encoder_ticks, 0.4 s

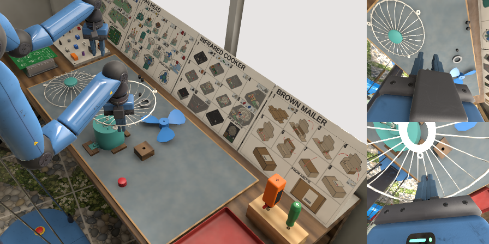R joints -14 0 111 -1 -111 137, 418 -135 203, 0 -1 -100, 84 -54 1, 3. L joints 9 24 80 0 -104 42, 572 289 208, -1 -1 -100, 77 -64 0, 24. Torso joints 824. Base. Camera -18 -973 1131, 46 55 -70, 78 -62 3
1892,2049,3313,2042,782,3601,3,2146,2322,2956,2052,861,2521,24,824,0,0,2048

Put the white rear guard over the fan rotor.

1794,2035,3290,2048,819,3598,0,2146,2322,2956,2053,861,2521,24,824,0,0,2048
